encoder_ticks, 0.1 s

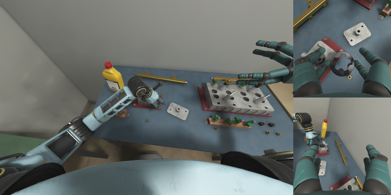R joints -10 45 61 125 109 -88 38, 383 -370 440, 70 63 -34, 71 -58 40, 112, tips 19 -66 131, 19 66 131, -19 66 131, -19 -66 131. L joints 35 11 -54 104 -142 81 -90, 442 -88 149, 24 -48 -84, -89 -45 1, 81, tips 19 49 131, 19 -48 131, -19 -37 131, -19 37 131. Torso joints 919. Base. Head -3 56. Camera 124 -6 648, 56 -3 -83, -5 -100 0
1939,2559,2743,3467,3290,1042,2486,112,19,-66,131,19,66,131,-19,66,131,-19,-66,131,2449,2178,1435,3235,435,2971,1022,81,19,49,131,19,-48,131,-19,-37,131,-19,37,131,919,0,0,2048,2013,2684

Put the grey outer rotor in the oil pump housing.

1938,2558,2743,3467,3290,1041,2484,112,19,-66,131,19,66,131,-19,66,131,-19,-66,131,2482,2183,1479,3137,464,2927,970,81,19,49,131,19,-48,131,-19,-23,129,-19,23,129,919,0,0,2048,2014,2684
